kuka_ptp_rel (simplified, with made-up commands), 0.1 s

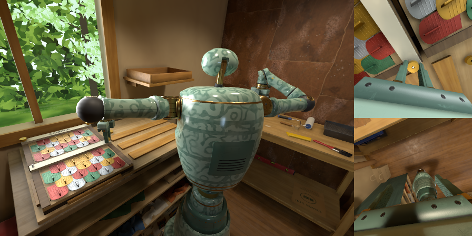R joints 154 91 -117 121 -136 148 -147, 336 -432 241, 1 1 -100, -86 -50 -1, 110. L joints 82 122 -88 120 -114 90 56, 221 555 77, -1 -1 -100, 99 -11 -1, 26. Torso joints 289. Base. Camera -611 336 567, 90 -19 -40, -18 -98 6

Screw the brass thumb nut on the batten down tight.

R: PTP_REL {A1 0.01, A2 0.05, A3 0.03, A4 0.02, A5 -0.07, A6 0.08, A7 -0.08}
L: PTP_REL {A1 -0.77, A2 0.12, A3 0.40, A4 0.10, A5 0.40, A6 -0.57, A7 -4.07}
L: GRIP(20.4)
